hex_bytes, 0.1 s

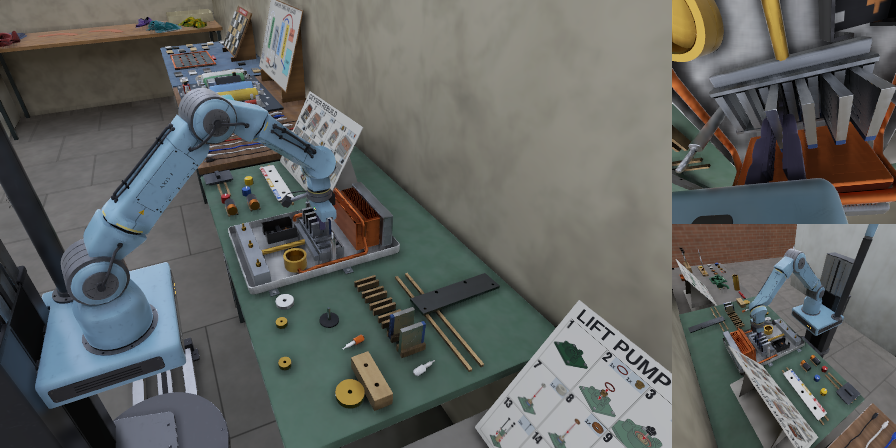R -65 699 1022, -1 100 0, -38 -1 93, 9. Base. Camera 772, -2 57 82, 100 3 0

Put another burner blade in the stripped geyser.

7FF806802800800800FFF800800800
